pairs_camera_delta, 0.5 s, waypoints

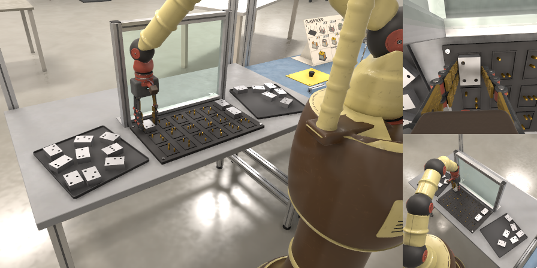R -207 -47 1190, -3 85 53, 83 -28 48, 48. Base. Camera 648, 4 -84 -54

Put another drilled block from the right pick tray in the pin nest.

position x=+6 y=-20 z=-9 grip=+4 | base forward=+0 left=+0 turn_left=+0.0
